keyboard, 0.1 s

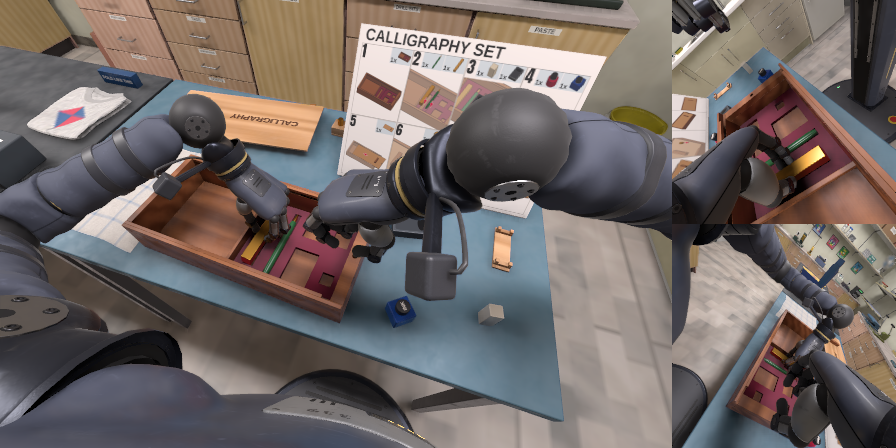R 13 329 185, 0 100 0, -91 0 41, 8, tips 17 30 106, 18 63 108, 6 43 74, -10 40 66, -21 39 60. L -139 466 304, -17 98 2, -92 -17 36, 14, tips 16 -32 124, 24 -61 125, 7 -61 125, -10 -43 56, -22 -42 51. Base. Head 16 56. Camera 511, 0 82 57, 100 0 0

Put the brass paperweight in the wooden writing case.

L> f1 w1 l2 x14
